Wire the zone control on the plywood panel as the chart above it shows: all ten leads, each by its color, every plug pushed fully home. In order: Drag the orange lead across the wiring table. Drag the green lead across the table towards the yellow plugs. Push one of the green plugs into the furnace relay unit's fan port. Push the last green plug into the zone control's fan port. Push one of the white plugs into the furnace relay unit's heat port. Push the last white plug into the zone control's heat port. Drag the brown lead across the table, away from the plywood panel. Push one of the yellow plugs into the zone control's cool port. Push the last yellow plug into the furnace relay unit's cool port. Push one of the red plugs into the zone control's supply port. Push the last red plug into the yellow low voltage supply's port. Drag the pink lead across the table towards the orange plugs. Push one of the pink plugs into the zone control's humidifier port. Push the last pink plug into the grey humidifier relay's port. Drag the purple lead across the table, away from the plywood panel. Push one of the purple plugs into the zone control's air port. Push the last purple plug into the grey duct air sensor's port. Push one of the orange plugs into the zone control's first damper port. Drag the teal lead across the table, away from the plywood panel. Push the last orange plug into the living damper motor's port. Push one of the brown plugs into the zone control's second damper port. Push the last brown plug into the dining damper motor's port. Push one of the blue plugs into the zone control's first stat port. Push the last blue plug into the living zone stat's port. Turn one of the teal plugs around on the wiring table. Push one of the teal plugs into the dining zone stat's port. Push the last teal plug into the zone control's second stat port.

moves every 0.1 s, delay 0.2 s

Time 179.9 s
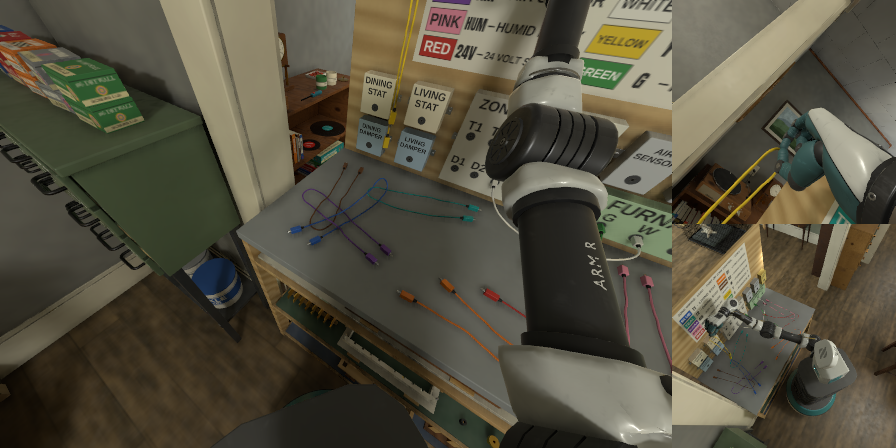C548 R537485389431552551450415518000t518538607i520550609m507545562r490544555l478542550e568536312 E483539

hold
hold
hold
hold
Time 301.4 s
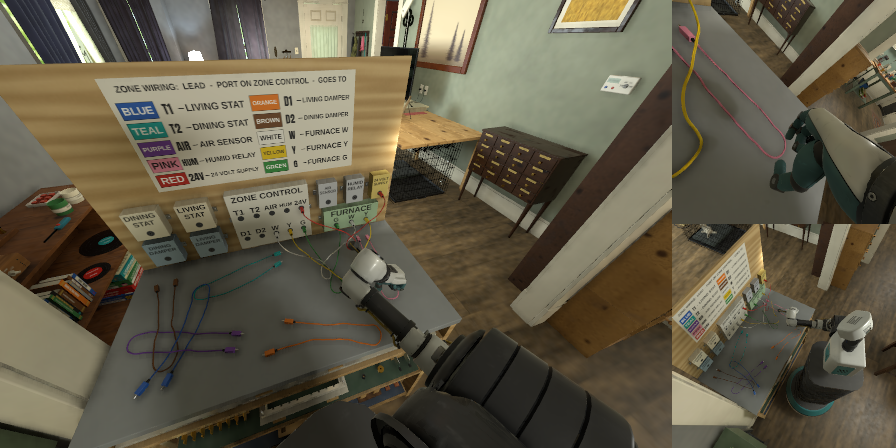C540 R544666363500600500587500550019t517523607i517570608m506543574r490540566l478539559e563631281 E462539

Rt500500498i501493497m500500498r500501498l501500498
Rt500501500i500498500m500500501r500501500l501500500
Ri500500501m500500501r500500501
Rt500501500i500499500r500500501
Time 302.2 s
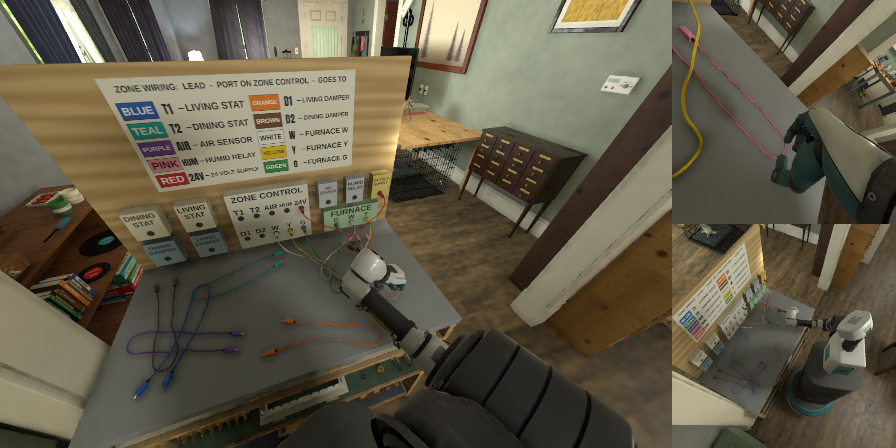C540 R544666363500600500587500550008t517530605i518562606m506543572r490540565l479539558e563631281 E462539

R498519499500507500500m500500501
R498519499500505500500
R499517499
R499514500
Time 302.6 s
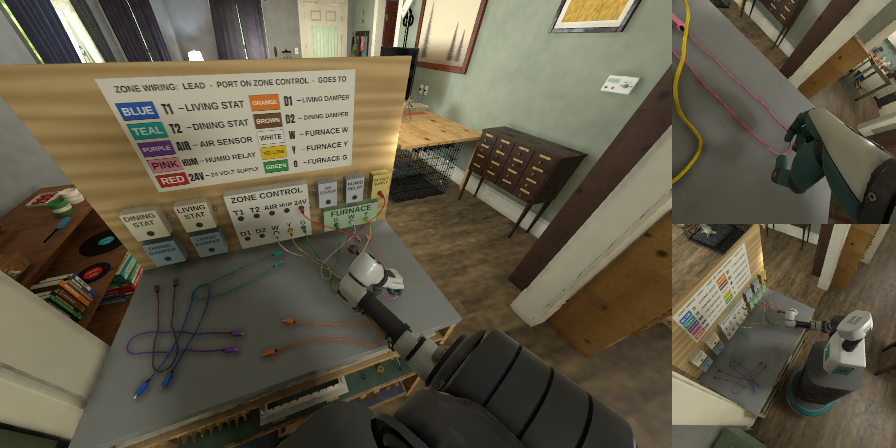C540 R544673362500600500590500543011t517528607i518566607m506543574r490540566l479539559e560633281 E462539

R499512499
R499510499
R499508499
R500505500
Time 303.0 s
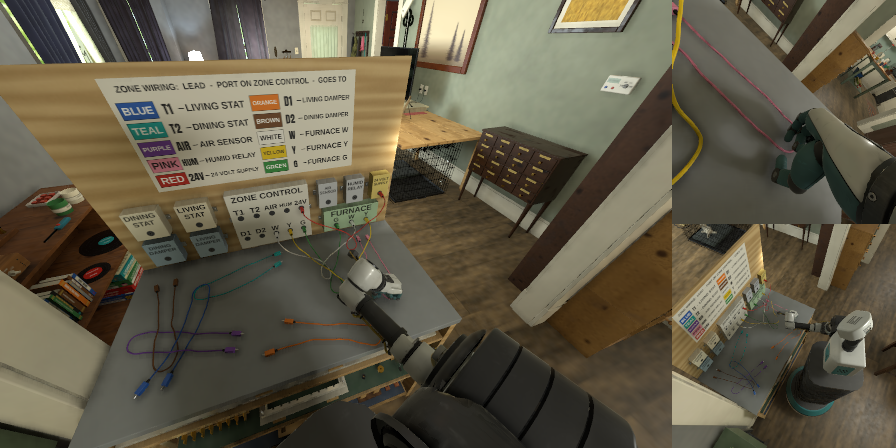C540 R544679362500600500591500542012t517528607i518566608m506543574r490540566l479539559e557634279 E462539

hold
hold
Rt501505500i500496501
hold
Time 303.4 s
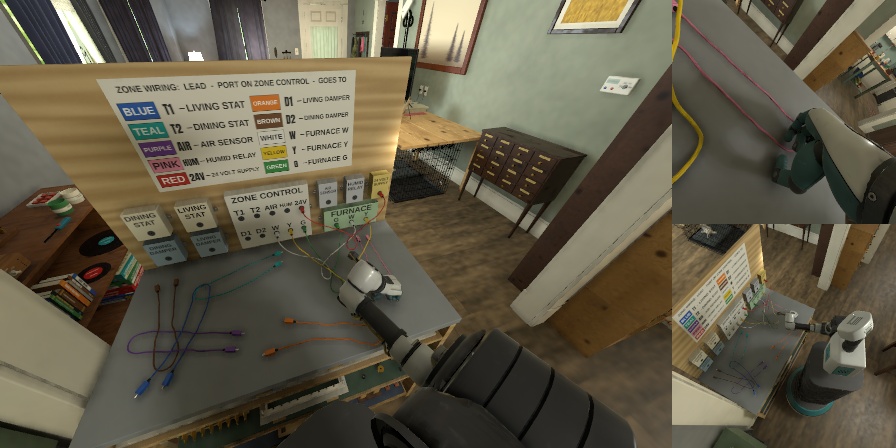C540 R544680363500600501591500542011t517528606i518566607m506543574r490540566l479539559e557634280 E462539

R499503499i500496501
Ri500496501
Ri500496501
Rt500501501
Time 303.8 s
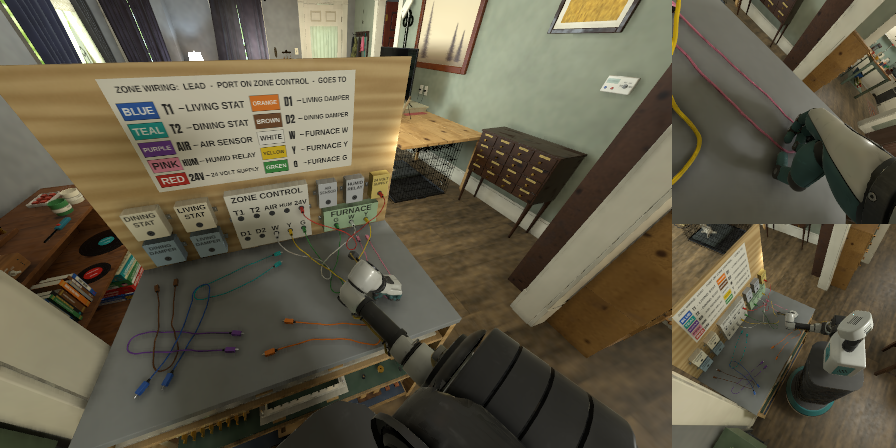C540 R544680363500600501591499542005t518533606i518563607m506543574r490540566l479539559e557634280 E462539

Rt500502501i501496501
Rt500503501
Rt500503500i501496501
Ri500496501
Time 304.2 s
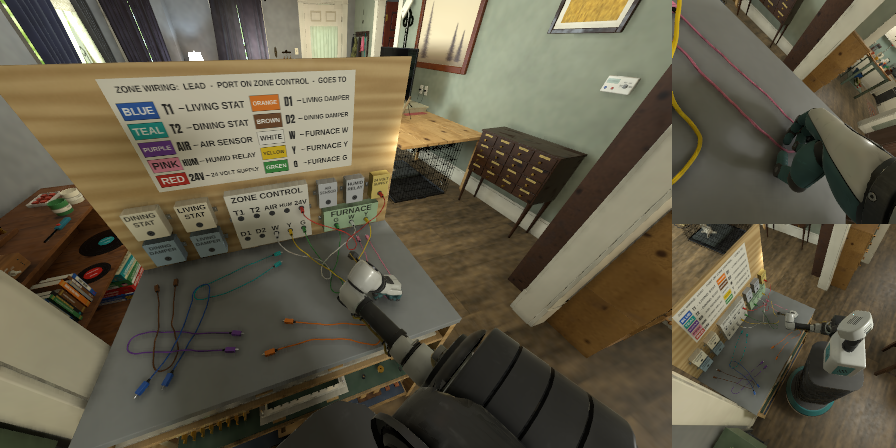C540 R544680363500600501591499542002t518535606i519560607m506543574r490540566l479539559e557634279 E462539

Rt500502500i500496501
Rt500502500i500496501
Rt500502500i500496500
Rt500503500i500496500
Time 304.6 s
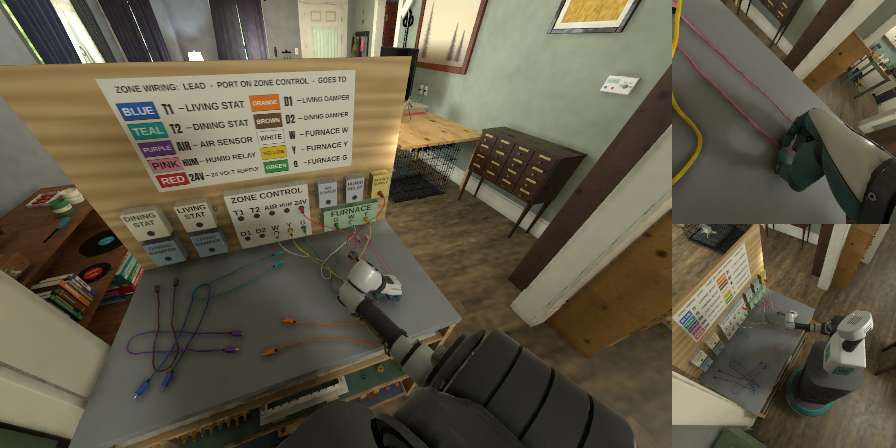C540 R544680363500600501591499542000t518537606i519556607m506543574r490540566l479539559e557634279 E462539

Rt500503500i500496500
Rt500504500
Rt500499500i500500501
Rt501507496i501493497m500500498r500500498l500500499
Rt502514491i503487492m500500497r500500497l500500497
Rt503519488i504483489m500500497r500500497l501500497
Rm500500497r500500497
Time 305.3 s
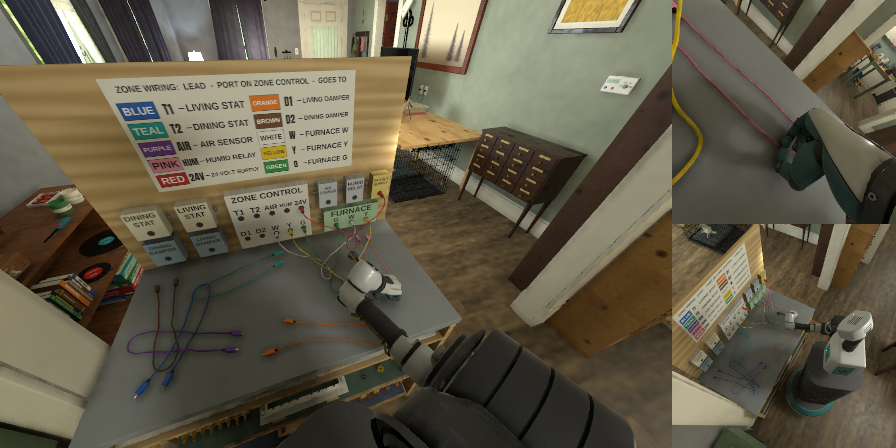C540 R544680363500600501591499542000t518539606i519553607m506543574r490540566l479539559e557634279 E462539

Rm500500497r500500497l501501498
R499502499m500500497r500500497l501501498
R499495499m500500497r500500497l500500498
R499487500m500500497r500500497l500500498
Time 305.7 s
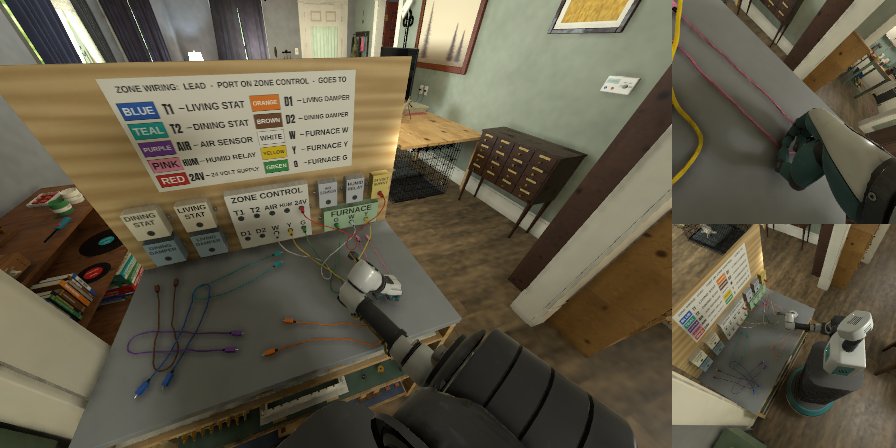C540 R544680363500600501591500542000t518540606i519553607m506544570r490540562l479540556e557634279 E462539

R500478502501499498500t503519487m500500497l500500498
R500472503504497496500t503520486i504483488m500500497r500501498l500501498
R500464505507495492500
R500457507509494489500m500501498r500501499l500501499
